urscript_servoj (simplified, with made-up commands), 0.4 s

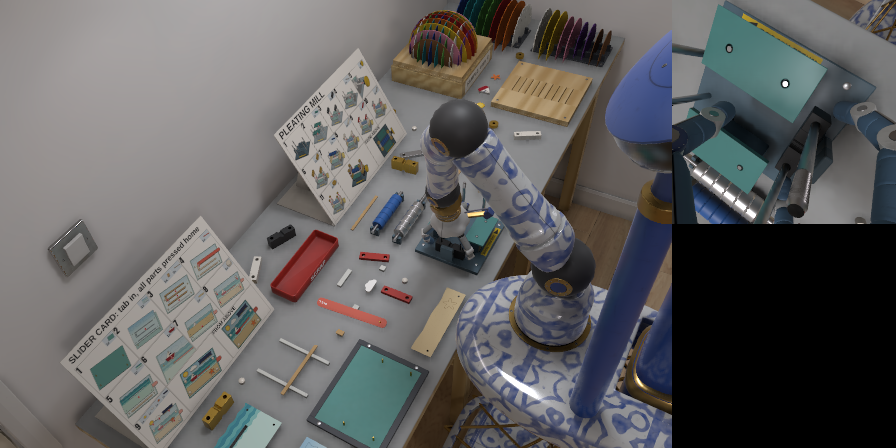R joints -11 34 -34 137 -2 8 -104, 354 -185 55, 0 -33 -94, 1 94 -33, 100, tips 0 -58 147, 51 29 147, -51 29 147. Torso joints 579. Base. Camera -65 815 1290, 42 -54 -73, -84 -53 -9
servoj([-0.1964, 0.5864, -0.5880, 2.3888, -0.0435, 0.1449, -1.8133])
rq_move(75)
set_thumb([0.000, -0.058, 0.147])
set_index([0.051, 0.029, 0.147])
set_middle([-0.051, 0.029, 0.147])
set_torso([0.579])
set_base([0.000, 0.000, 0.0000])

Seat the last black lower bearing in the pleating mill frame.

servoj([-0.3652, 0.3917, -0.7772, 2.3794, -0.1142, 0.3552, -1.8135])
